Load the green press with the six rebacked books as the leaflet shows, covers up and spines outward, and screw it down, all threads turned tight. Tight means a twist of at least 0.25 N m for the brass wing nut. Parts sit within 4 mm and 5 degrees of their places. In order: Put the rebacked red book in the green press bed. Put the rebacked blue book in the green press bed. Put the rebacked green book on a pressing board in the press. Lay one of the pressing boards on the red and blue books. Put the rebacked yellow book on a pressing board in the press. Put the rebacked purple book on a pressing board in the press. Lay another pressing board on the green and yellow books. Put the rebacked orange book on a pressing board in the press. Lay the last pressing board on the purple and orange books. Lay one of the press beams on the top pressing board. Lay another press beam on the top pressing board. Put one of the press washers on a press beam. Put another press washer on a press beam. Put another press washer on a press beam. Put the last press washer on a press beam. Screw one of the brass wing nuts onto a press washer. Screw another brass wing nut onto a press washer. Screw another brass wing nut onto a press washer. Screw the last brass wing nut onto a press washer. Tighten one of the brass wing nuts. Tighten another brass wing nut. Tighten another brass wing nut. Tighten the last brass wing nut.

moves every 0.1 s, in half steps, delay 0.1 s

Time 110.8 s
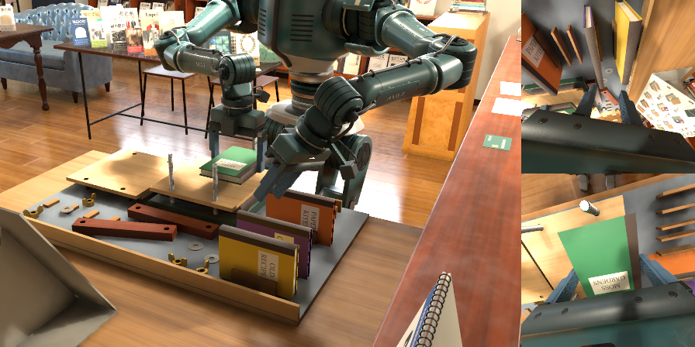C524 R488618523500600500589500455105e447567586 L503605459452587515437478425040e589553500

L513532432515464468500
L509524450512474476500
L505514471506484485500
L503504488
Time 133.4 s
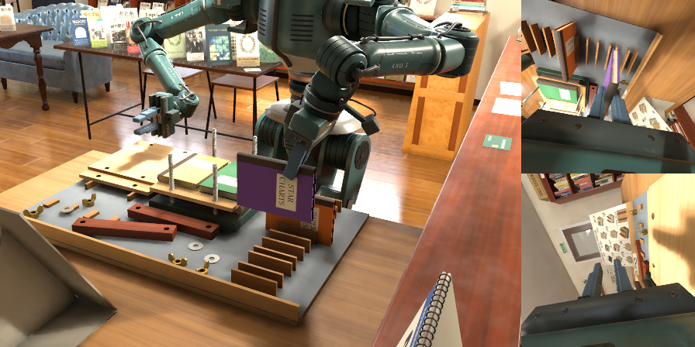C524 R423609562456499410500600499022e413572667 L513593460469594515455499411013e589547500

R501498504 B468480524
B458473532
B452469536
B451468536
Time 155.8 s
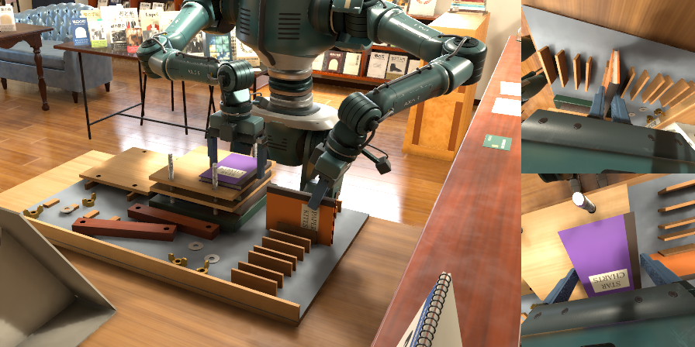C524 R488620522501600498589498454110e437570579 L527623489469594515455499411013e604557525

R500450500 L498448501498506504500
R497418500499498498500 L498410501496510508500
R491402502499494493500 L494388502494514512500
R481396502495486481500e459460506 L488382504490520520500
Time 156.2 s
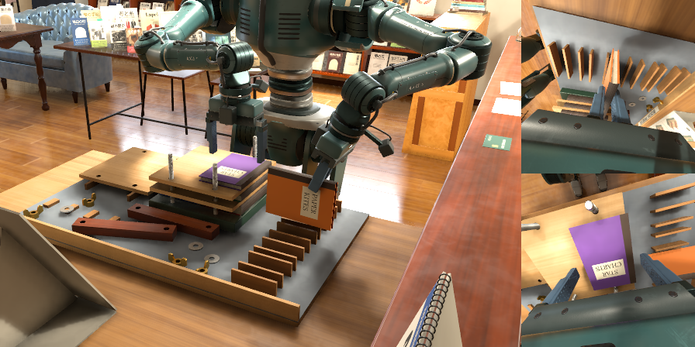C524 R488608522502600498590497456110e436566578 L527610489466593514451495413013e606554526

R471404502491480472500 L477396510488530527500
R463414501490476465500 L464426518481540535500
R460420501489472460500 L451452525478546543500e512496509
R460426504489472460500 L446472532476548544500e513502510
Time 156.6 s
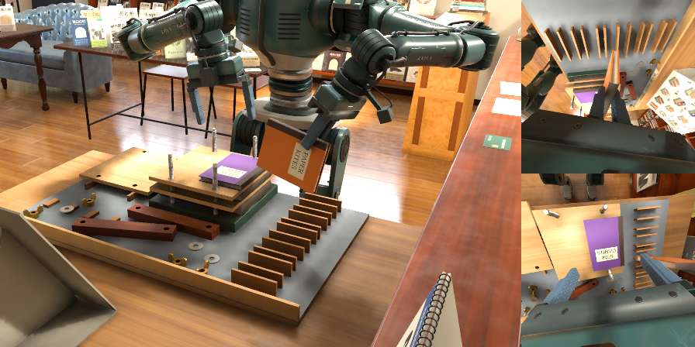C524 R482588523524597494592475471110e426560581 L522591492451586514435474429013e610550528

R462432504489474463500 L441480536476548544500e502510503
R470448503492480471500 L437488539478548543500e492516496
R481468502495486481500 L432492543479548542500
R502500499497492490500 L429498545479546542500
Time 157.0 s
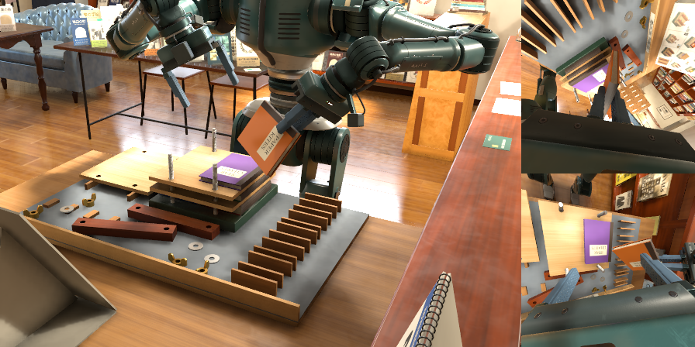C524 R475575524548588493587452489110e417561587 L509587499432570522428443461013e611552528

R516526498 L429500548478544540500
R523538497 L431500549480542539500
R522536498 L434500546481540538500
R513524500 L448502538485532529500
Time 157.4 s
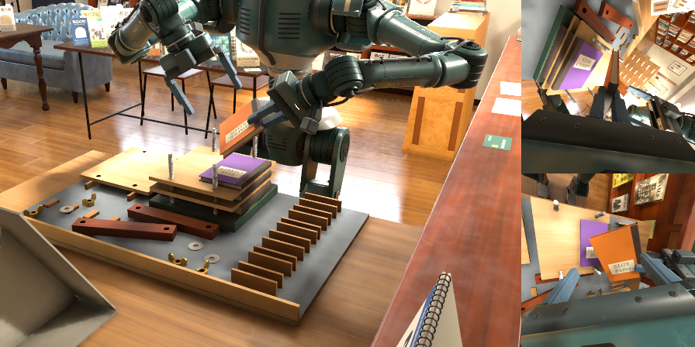C524 R477579523550586494586449491110e418564587 L494587509423554535440420493013e604559525

L464500525489522519500
R500500500 L483498514495512509500
hold
L500500500501500502500
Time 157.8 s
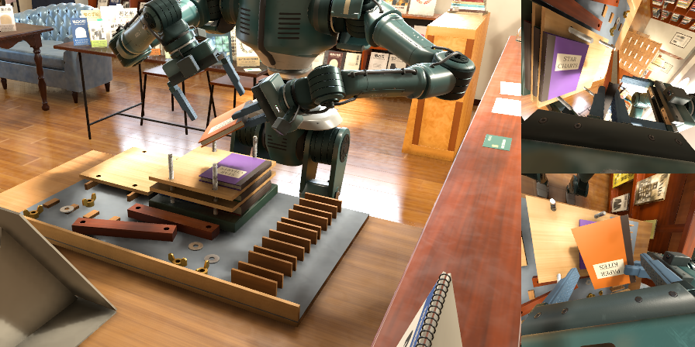C524 R478582523550586494586449491110e418566588 L487587514423547543451413506013e598564523

hold
hold
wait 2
R510518500
R522536498501500502500
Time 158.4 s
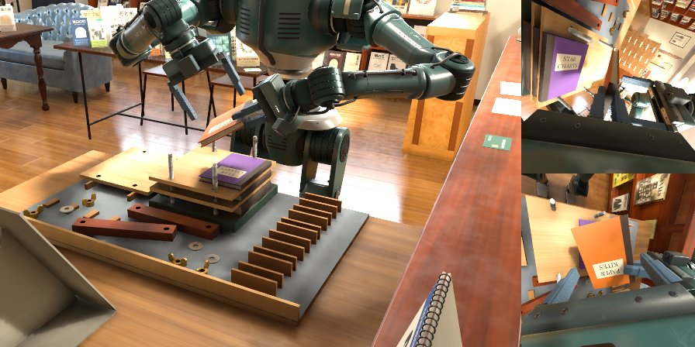C524 R479581523550586494586449491110e419565588 L488587514423547543451413506013e598565523

R526546497
R523542497
R514526499
hold
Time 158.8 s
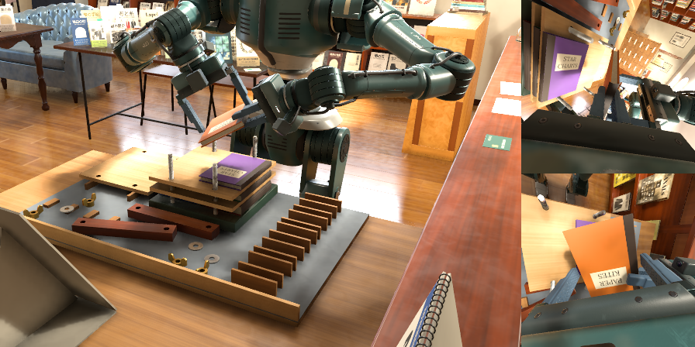C524 R483590522549587494586450491110e421569587 L488587514423547543451413506013e598565523

hold
R500500500500500500460
R500500500500500500460
R500500500500500500460
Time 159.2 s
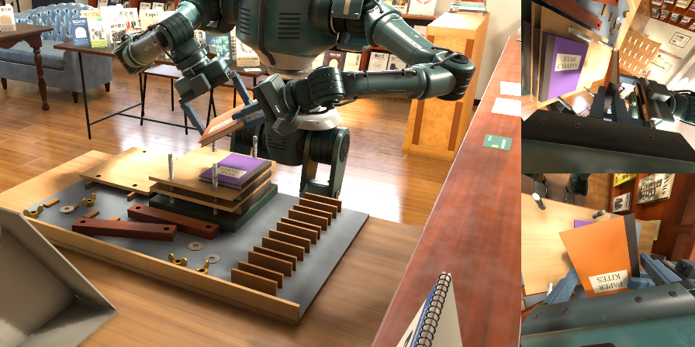C524 R484591522549587494586450491105e421570587 L488587514423547543451413506013e598565523

R500498500500500500490
R500498500500500500490
R500500500500500500490
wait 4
L500500500500500500527
hold
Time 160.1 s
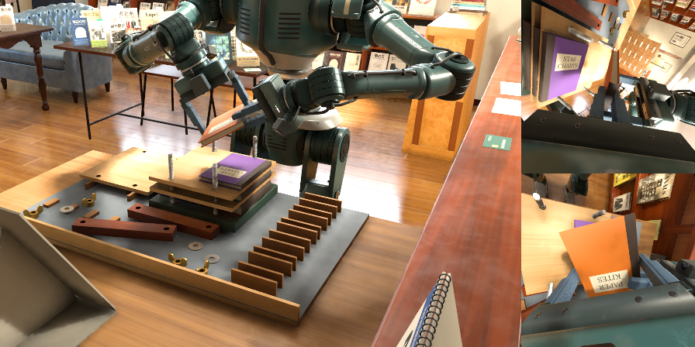C524 R484591522549587494586450491104e421570587 L488587514423547543451413506013e598565523

hold
R500498500
hold
hold
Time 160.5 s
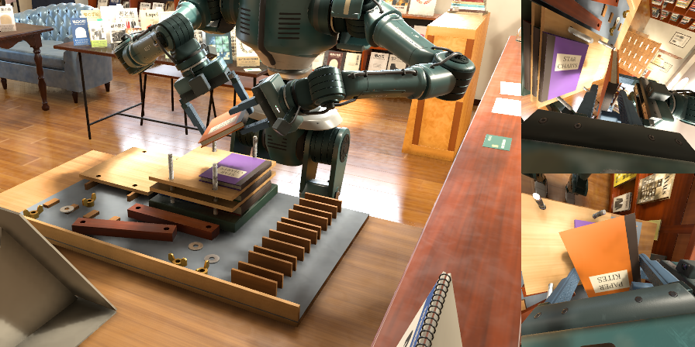C524 R484591522549587494586450491104e421570587 L488587514423547543451413506040e598565523

L509494495
L526484488
L548476477495502494540
L569474474486506485540
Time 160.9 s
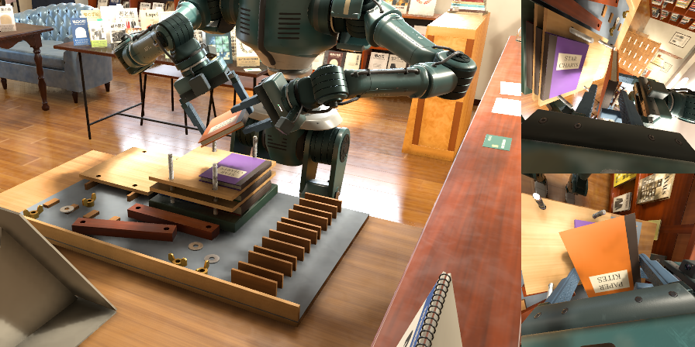C524 R484591522549587494586450491104e421570587 L490586513423547543451413506040e600564524

R497500502497492500500 L576480481478512474540
R494500505493478501500 L575494492468518462540
R489502509490460503500 L571504500462520454540e508456497
R484502512485442504500 L570508501459522451540e505460496
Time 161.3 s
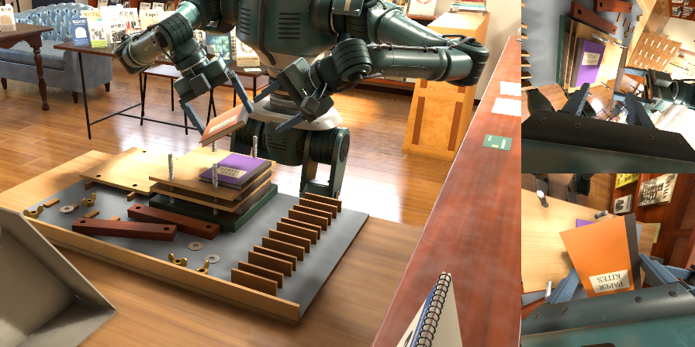C524 R483591523550587496587450498104e421570587 L505582509436565540438425523069e605557525

R482504516482430506500 L571506500460522452532
R480504516479426506500 L572504497459522454500
R480504516479426506500 L572502497459520454500
R480504516479424506500 L567500498462520454500
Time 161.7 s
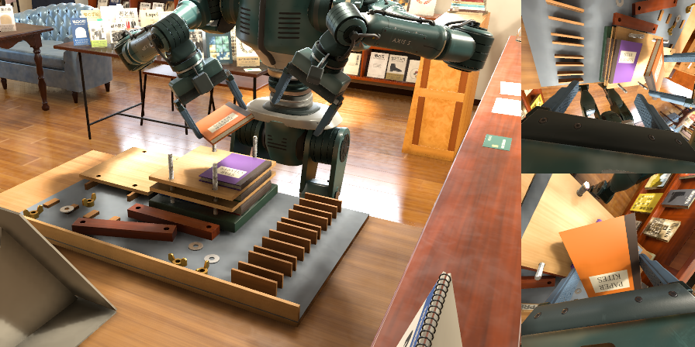C524 R480592526545589507579456544104e422567586 L520584509468592523424460551105e606550525

R478504514481424508500e497468490 L556498497468518462500
R477504513481424508500e489462496 L542498498477514470500
R475504514481424505500e489468499 L526500497486508483500
R475504514481424505500e489466499 L510500500494502492500
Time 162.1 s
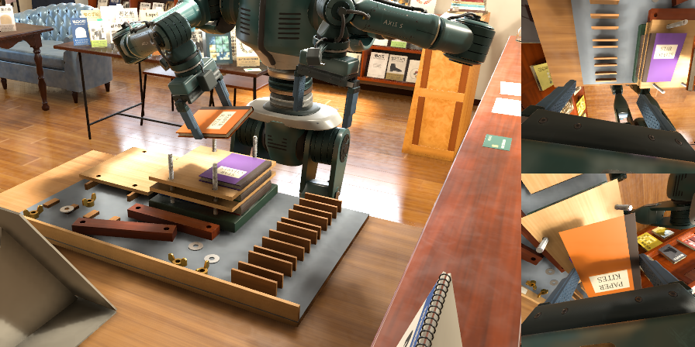C524 R475593529534593516544470584104e422562584 L532583508496600502424496565110e605547524

R477504513479424506500e488472501
R477504513479424506500e488480504
R476504511479424506500e485470504
R475504510479424506500e480472510
